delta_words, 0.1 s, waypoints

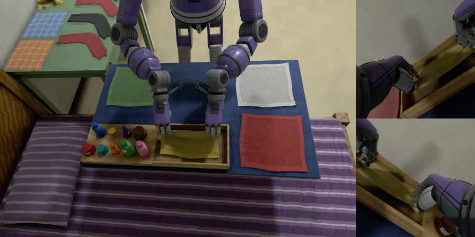R -170 929 497, 0 98 -21, -4 -21 -98, 0, tips 16 44 122, 23 57 126, 4 56 125, -13 51 122. L 11 929 480, -3 98 -21, 14 22 97, 0, tips 17 -44 121, 22 -61 125, 4 -58 125, -13 -55 122. Base. Camera 992, -12 85 51, 99 13 0

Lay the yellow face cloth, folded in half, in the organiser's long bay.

R right 1 down 10 away 6t503524488i497483492m501490496r500500500 L right 1 down 10 away 6 close 1t501478489i498517493m501509496r500500500 B500501500
